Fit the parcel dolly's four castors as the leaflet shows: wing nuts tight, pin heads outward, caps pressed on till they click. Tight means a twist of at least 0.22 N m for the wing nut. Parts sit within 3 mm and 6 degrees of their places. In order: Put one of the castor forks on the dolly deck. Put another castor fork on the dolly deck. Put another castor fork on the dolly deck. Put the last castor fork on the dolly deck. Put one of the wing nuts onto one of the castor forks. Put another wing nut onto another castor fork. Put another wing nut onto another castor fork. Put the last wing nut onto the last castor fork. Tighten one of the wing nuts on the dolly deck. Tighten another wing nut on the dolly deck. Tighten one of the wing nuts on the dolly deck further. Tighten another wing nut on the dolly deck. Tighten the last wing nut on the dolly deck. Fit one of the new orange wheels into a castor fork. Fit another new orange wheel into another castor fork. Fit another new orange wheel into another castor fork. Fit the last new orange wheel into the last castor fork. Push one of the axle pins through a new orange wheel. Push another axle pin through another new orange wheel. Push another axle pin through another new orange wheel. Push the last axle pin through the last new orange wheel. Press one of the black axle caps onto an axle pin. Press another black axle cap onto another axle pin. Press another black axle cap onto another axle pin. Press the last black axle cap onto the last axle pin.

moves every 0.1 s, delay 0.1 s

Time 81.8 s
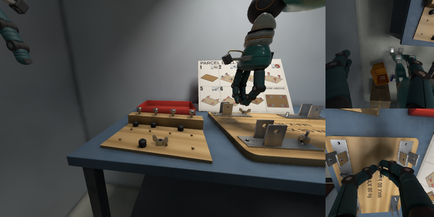C515 R565513335500600505504495600006t500486645i512508646m488509647e611453274 L417487303500600500599500489126t500575645i512426647m488426647e367442252

R552502513500502499500
R552502513500502499500
R552503514501502500500e507502493
R552504513501502500500e505502495
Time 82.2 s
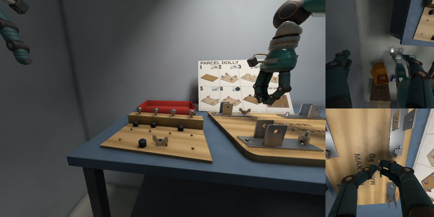C515 R589514341500600505506495600006t500486645i512508646m488509647e617455269 L417487303500600500599500489126t500575645i512426647m488426647e367442252

R553503513500502499500e501502499
R552503513
R550504513500501499500
R543504511501502499500t500507497m500494497
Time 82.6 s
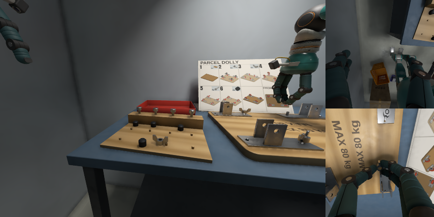C515 R612516347500600505509495599006t500486645i512508646m488509647e617456269 L417487303500600500599500489126t500575645i512426647m488426647e367442252

R533503508t500508497i500495498m500493497
R519501504
R506500501500500500500
hold
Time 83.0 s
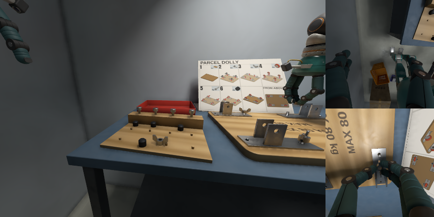C515 R624517349501600506510494599006t500486645i512508646m488509646e615459272 L417487303500600500599500489126t500575645i512426647m488426647e367442252

hold
hold
hold
R494508502500500499500
R488515504
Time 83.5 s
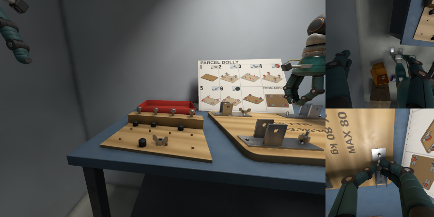C515 R623517350501600506510494599006t500486645i512508646m488509646e614459272 L417487303500600500599500489126t500575645i512426647m488426647e367442252

R489517504499500499500
R494513502
R497507500
R499502500
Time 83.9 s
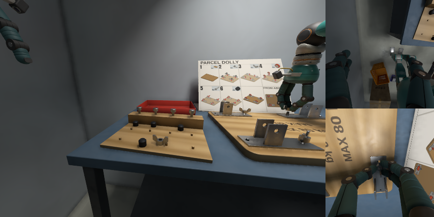C515 R619524351502600505510495599006t500486645i512508646m488509646e613462273 L417487303500600500599500489126t500575645i512426647m488426647e367442252

hold
R500500500
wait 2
R500502499501500500500
R500506499
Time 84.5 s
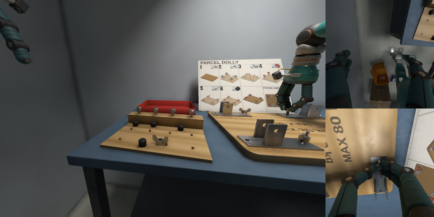C515 R619524351502600505510495599006t500486645i512508646m488509646e613462273 L417487303500600500599500489126t500575645i512426647m488426647e367442252

R500509500
R500509500
R500506500
hold
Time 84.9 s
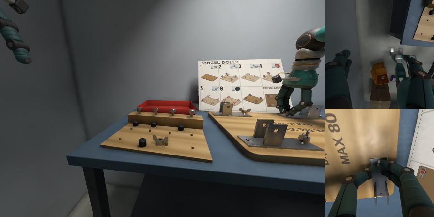C515 R619527350502600506510494599006t500486645i512508646m488509646e614463273 L417487303500600500599500489126t500575645i512426647m488426647e367442252

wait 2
Rt500504499i500497499m500496499
Rt500501500i500500501m500500501
Rt500498500i500502500m500502500
Rt500497500i500503500m500503500
Rt500496499i500504499m500504499
Rt500493500i500511500m500509500
Rt500496500
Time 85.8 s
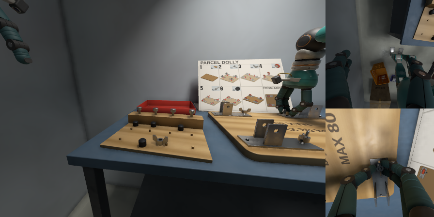C515 R619527350502600506510494599011t500483645i512511646m488512646e614464273 L417487303500600500599500489126t500575645i512426647m488426647e367442252

Ri500507500
hold
hold
hold
hold
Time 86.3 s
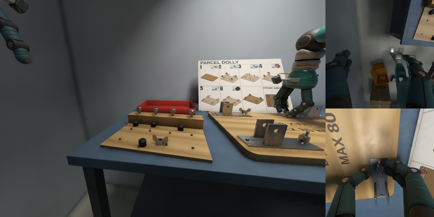C515 R619527350502600506510494599024t500478645i512520646m488520646e614464273 L417487303500600500599500489126t500575645i512426647m488426647e367442252

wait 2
R498492500
R496478498e502487496
R485472494501501500500e506481492
R469477489500502500500
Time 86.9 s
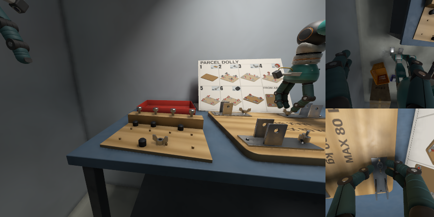C515 R618521350502600506511494599024t500478645i512520646m488520646e615461272 L417487304500600500599500489126t500575645i512426647m488426647e367442252

R457485485500502501500
R453491483500502501500
R452493483500502500500
R451496483499502500500
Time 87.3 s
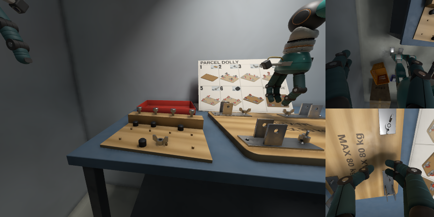C515 R599515343502600507514493599024t500478645i512520646m488520646e618456268 L417487303500600500599500489126t500575645i512426647m488426647e367442252

R451498483499502501500e496495504
R451499483499502501500e494492505
R452499483500502501500
R452500483500502501500
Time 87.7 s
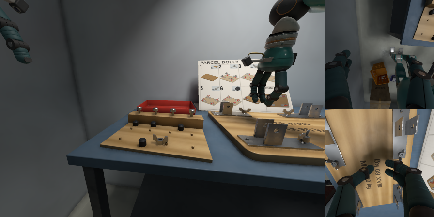C515 R578514336502600506517494598024t500478645i512520646m488520646e617453269 L417487303500600500599500489126t500575645i512426647m488426647e367442252

R451501483499502501500
R451502483499502501500
R452502483500502500500
R452502483500502500500
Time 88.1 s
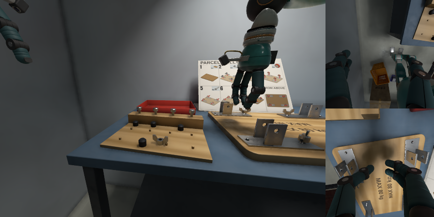C515 R556514328502600506520494598024t500478645i512520646m488520646e612453274 L417487304500600500599500489126t500575645i512426647m488426647e367442252

R452502483500502501500e477498518
R452504483500502501500e475497518
R451504482499502501500
R451505482499502500500
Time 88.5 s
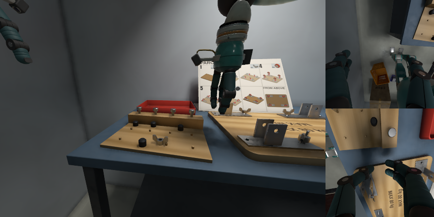C515 R535516320502600506523494597024t500478645i512520646m488520646e602452282 L417487304500600500599500489126t500575645i512426647m488426647e367442252

R452505483500502500500
R453506484500502501500
R453507484500502501500e463501515
R453508484500502500500
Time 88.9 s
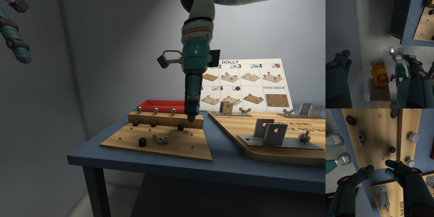C515 R514518312502600505526494596024t500478645i512520646m488520646e587454290 L417487304500600500599500489126t500575645i512426647m488426647e367442252

R459510486500502500500
R470512489500502501500
R482509493
hold
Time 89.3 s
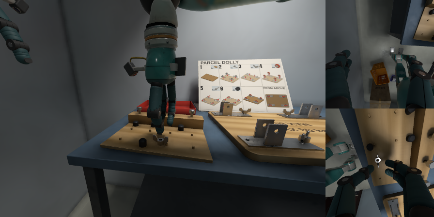C515 R498522307502600505529494596024t500478645i512520646m488520646e571455294 L417487303500600500599500489126t500575645i512426647m488426647e367442252

L500500500
hold
hold
R500500500
hold
